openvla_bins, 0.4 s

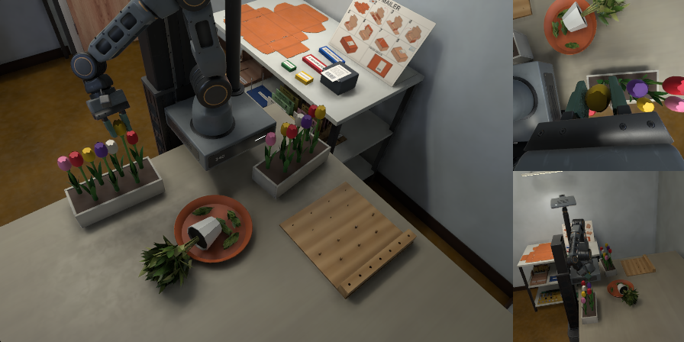R -388 -117 1044, 30 88 37, -79 45 -42, 33. Base. Camera 1058, 5 -64 -77

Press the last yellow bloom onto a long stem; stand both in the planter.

128 133 134 128 128 128 73 128 128 128
